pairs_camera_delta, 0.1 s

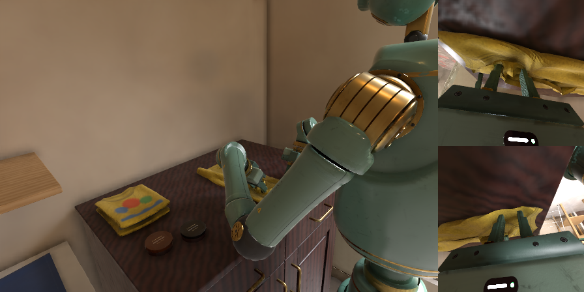R 264 136 927, -32 95 0, 68 23 -69, 27. L 142 145 900, 51 55 67, -69 -20 69, 39. Base. Camera 487, -6 -94 -35

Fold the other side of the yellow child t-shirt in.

R: position x=+0 y=+0 z=+0 | L: position x=-2 y=+1 z=-2 rotation rx=+0.0 ry=+0.0 rz=+0.1 | base forward=+0 left=+0 turn_left=+0.0
